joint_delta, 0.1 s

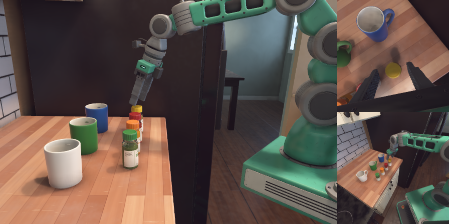R joints -24 0 29 80 0 51 0, 575 226 1041, 32 14 -94, 40 -92 0, 62. Torso joints 507. Camera -81 787 1257, 64 -71 -29, -74 -68 3

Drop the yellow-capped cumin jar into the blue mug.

R501509513506499468500500
